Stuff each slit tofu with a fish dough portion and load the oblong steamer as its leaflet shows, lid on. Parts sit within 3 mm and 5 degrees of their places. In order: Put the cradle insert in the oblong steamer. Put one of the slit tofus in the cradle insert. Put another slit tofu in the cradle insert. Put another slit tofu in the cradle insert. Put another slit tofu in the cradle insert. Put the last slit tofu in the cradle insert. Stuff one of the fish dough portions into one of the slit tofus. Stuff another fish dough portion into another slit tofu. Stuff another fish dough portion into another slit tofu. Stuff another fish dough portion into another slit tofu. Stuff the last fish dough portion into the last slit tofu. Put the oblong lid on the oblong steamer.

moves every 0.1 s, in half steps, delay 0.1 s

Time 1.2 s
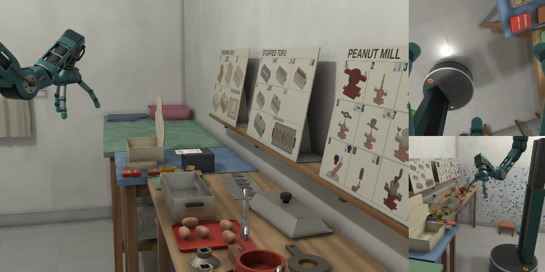C511 R385550637513599509581495442148t500416653i573542653m427542653e368523568

hold
B503500499
B512500498
B525500496
B538500494
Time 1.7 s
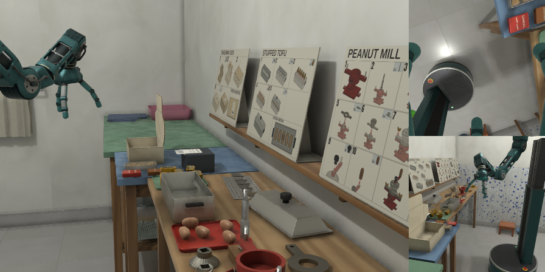C511 R387550637513599509581495442148t500416653i573542653m427542653e369523568

B549500492
B558499490
B564499489
B568499489
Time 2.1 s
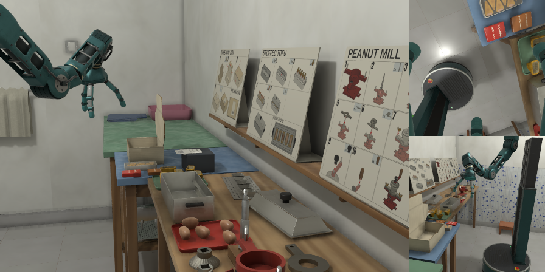C511 R411550643513599509580495440148t500416653i573542653m427542653e388523574

B568499490
B566499490
B561500491
B555500492
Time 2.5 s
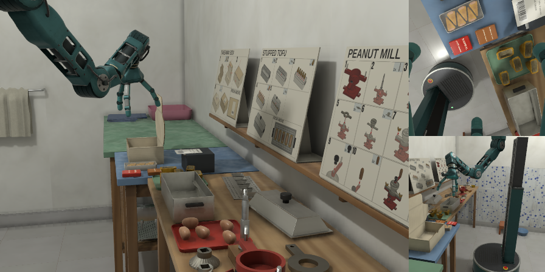C511 R441550650513599508578495437148t500416653i573542653m427542653e416523582

B545500492
B534500493
B521500496
B509500498
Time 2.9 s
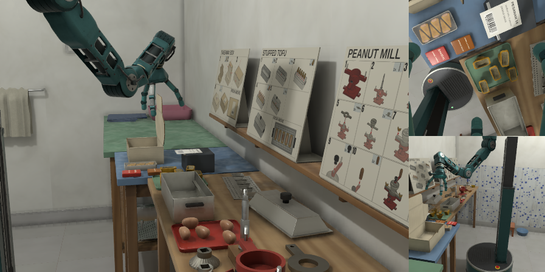C511 R460551655513599508577495436148t500416653i573542653m427542653e436523587

hold
hold
hold
hold
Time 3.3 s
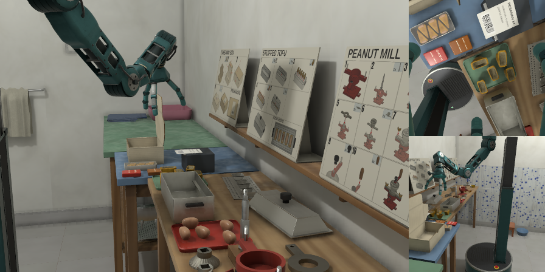C511 R460550654514599508576495436148t500416653i573542653m427542653e438523587

hold
hold
hold
hold
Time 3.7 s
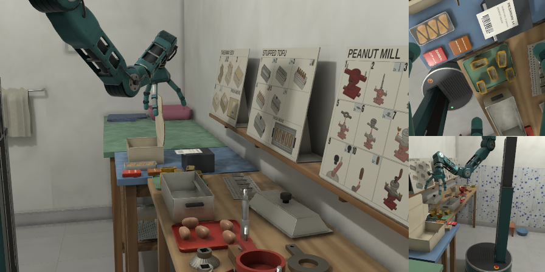C511 R461550655513599508576495436148t500416653i573542653m427542653e438523587

hold
hold
R502506500
R500520500e500518500
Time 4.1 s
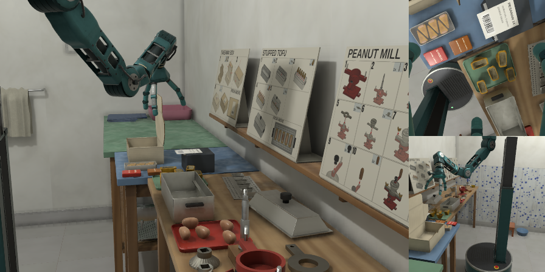C511 R461551655513599508576495436148t500416653i573542653m427542653e438523587

R500536500e500536500
R498550500e500548498
R500552500e498548498
R500550500e498546498
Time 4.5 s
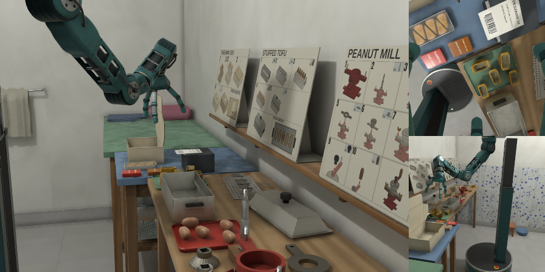C511 R461558654513599508576495436148t500416653i573542653m427542653e438529587

R500544500e500544500
R500532500e502540502
Re503526505
hold
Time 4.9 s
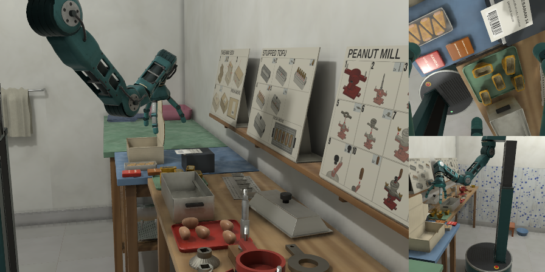C511 R461567655513599508576495436148t500416653i573542653m427542653e438538587

hold
hold
hold
R507506493510494490500t500503500i498499500m502499500
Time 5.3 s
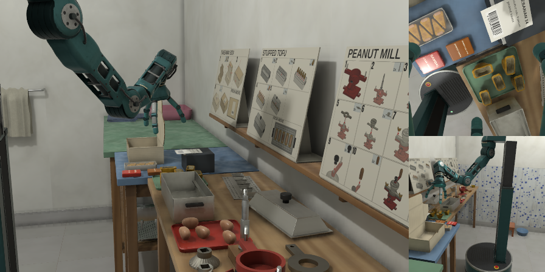C511 R461566655513599508576495436148t500416653i573542653m427542653e438539587

R517510487519486477500t500508500i493496500m507496500
R525516478525478466500t500512500i490494500m510494500
R530516473526474458500t500510500i490495500m509495500
R534520472525468452500t500508500i491495500m509495500
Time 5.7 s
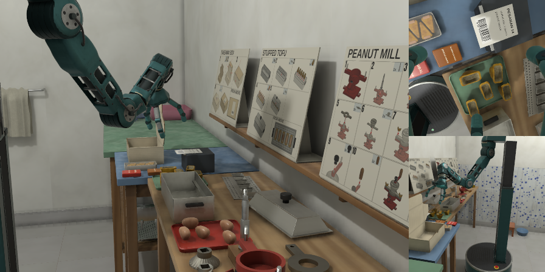C511 R465568652528593523582489444131t500426653i564537653m436537653e435545581

R536520472520464447500t500505500i491495500m509495500
R538522471515460444500t500505500i491495500m509495500
R540524471509458441500t500506500i491495500m509495500
R540524471503456440500t500507500i490495500m509495500
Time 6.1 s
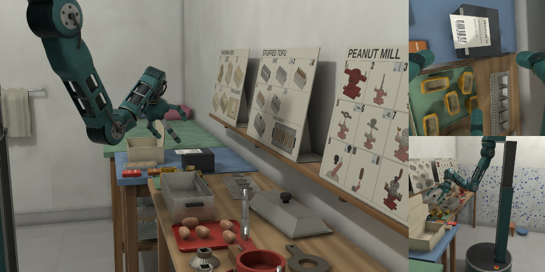C511 R473572647551573545585463463110t500434653i553531653m446531653e429556567

R542522471497456438500t500508500i490494500m510494500
R542522471494452438500t500508500i491495500m510494500
R544522472488450437500t500508500i496498500m504498500
R542522471484448436500t500508500i497498500m503498500
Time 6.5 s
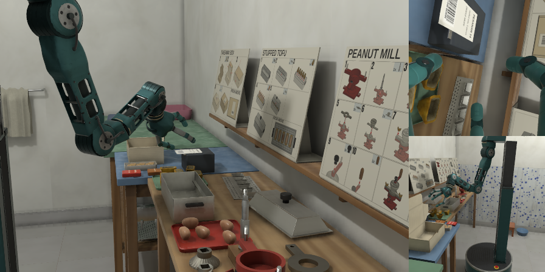C511 R482576641560550563569428491086t500444653i542525653m458524653e424561556

R544522474480446435500t500508500
R544522472474446436500t500500499i496497499m505497499
R544520472469446439500t500504499i490494498m510494498
R542520473465446440500t500501500i499499500m501499500
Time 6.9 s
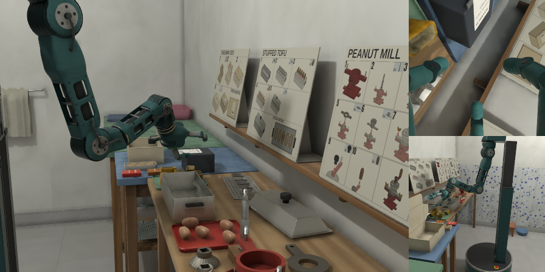C511 R491580635552535578528407524077t500450652i539523652m461522652e422563549

R541518475462444442500t500508499i495497499m505497499
R541516475459444445500t500502501i505503501m495503501
R541516475457446449500
R539514477456448451500
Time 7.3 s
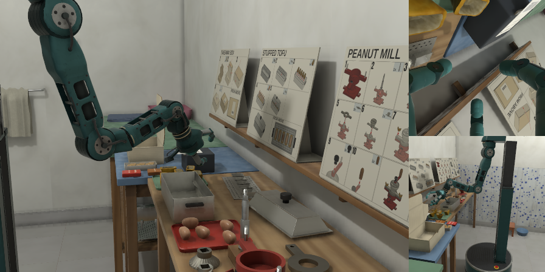C511 R499584630534541585477416550070t500455652i537521652m463521652e425562549

R537514478454448453500t500499500
R536514480453448457500
R536514480451450460500
R536512480450450464500
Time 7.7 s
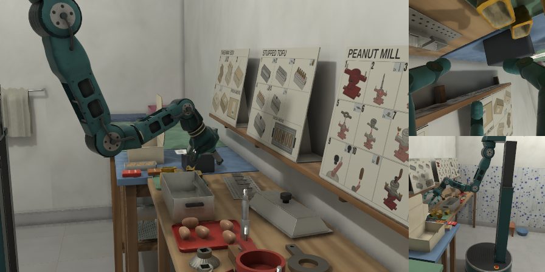C511 R506587626519559578434448555075t500454653i540523653m460523653e431560551

R534512482449452466500
R534512482449452470500
R532514484448454472500
R534514484448454476500
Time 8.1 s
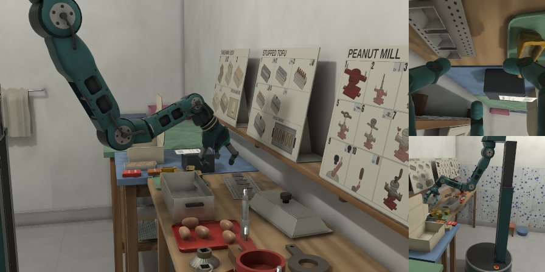C511 R513591621511581557410484539076t500454653i540523653m460523653e438556556

R532516484447456480500
R531514486446458484500
R529516485449460488500
R527516489454464493500
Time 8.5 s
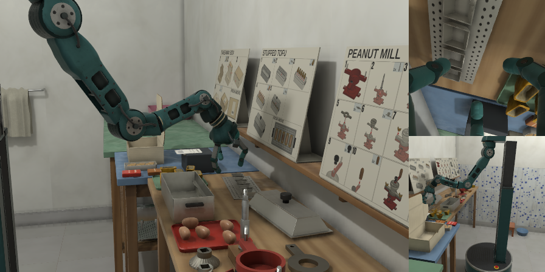C511 R520594617509596526401506511076t500454653i540523653m460523653e445551563

R520516490462470497500
R516518493472480499500
R509520496482488501500
R504514499490494500500
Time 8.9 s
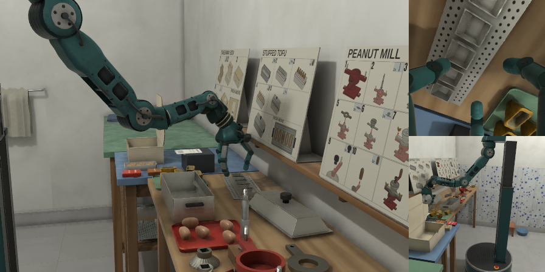C511 R524598614507600503401507490076t500454653i540523653m460523653e450545568

hold
hold
hold
R508516500
R518532499
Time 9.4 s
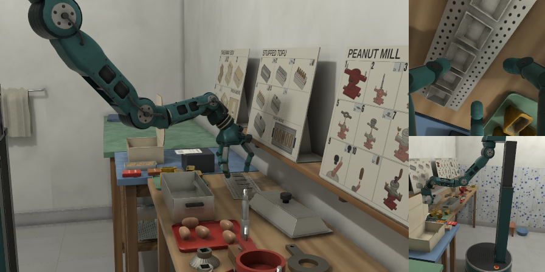C511 R524599614507600501401507488076t500454653i540523653m460523653e452544570

R524542501
R524540503502502500500
R520534504
R513526505
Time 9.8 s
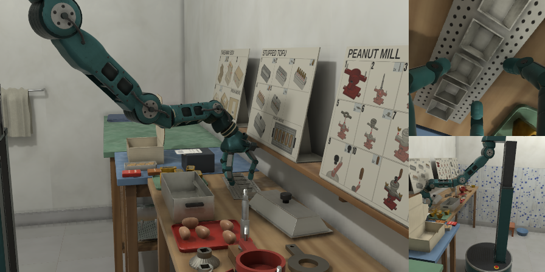C511 R528607614507600501401507489076t500454653i540523653m460523653e456540571

R508514501
R502504500
hold
hold
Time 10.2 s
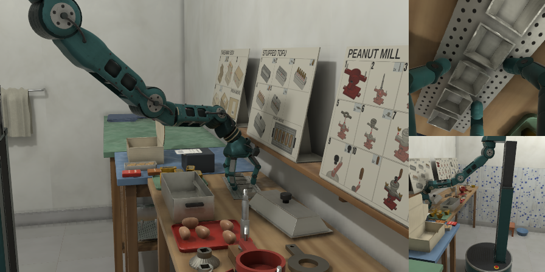C511 R530610615507600501401507489076t500454653i540523653m460523653e458537573

Rt500506500i495497500m505497500
Rt500512500i490494500m510494500
Rt500512500i490494500m511494500
Rt500512500i489494500m511494500
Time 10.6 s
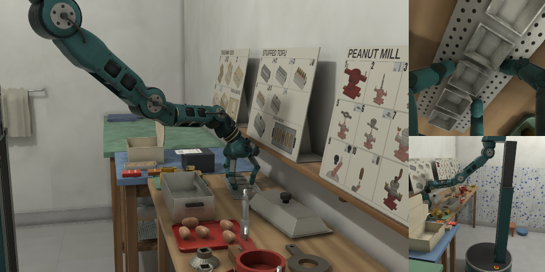C511 R530610615507600501401507489061t500461653i534520653m466519653e458537573

Rt500502499i497499499m503498499
Rt500507497i492496497m509495496
Rt500512495i486492494m515491494
Rt500514495i486492494m515491494
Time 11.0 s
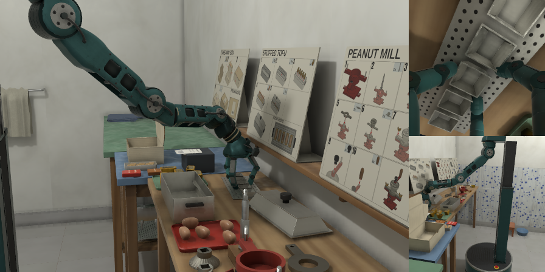C511 R530610615507600501401507489051t500464652i528516651m472516651e458537573

Rt500516496i486492495m515491495
R500494500
R490488498
R471482494t500517495m510494496
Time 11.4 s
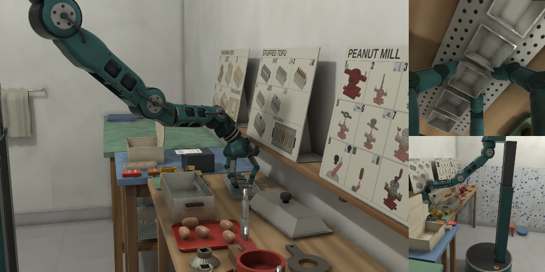C511 R529609615507600501401507489046t500463653i525515650m476514651e457538572

R452468485500498500500
R442444473
R440426460500496500500
R441420448500496500500
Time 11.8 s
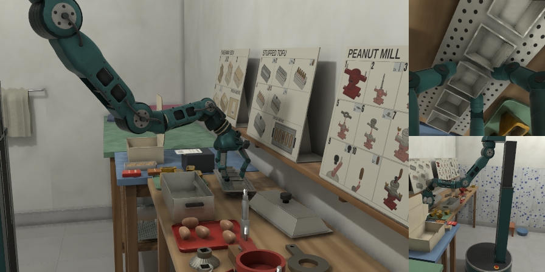C511 R520601611507600502401508488046t500463653i525514650m476514650e449547567

R439428433498494500500
R436442421498494500500i490493497m509494496
R431458412500494502500
R428470407500494502500i491493496m509493496
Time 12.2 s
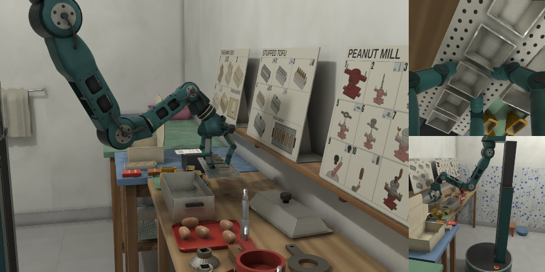C511 R507588597509600502402509484046t500463653i525514651m476514650e438556558

R428480407i491493496m509493496
R430492409498496502500i491493496m509493496
R436504419498496502500i491493496m509493496
R444518432498496502500i491493496m509493496
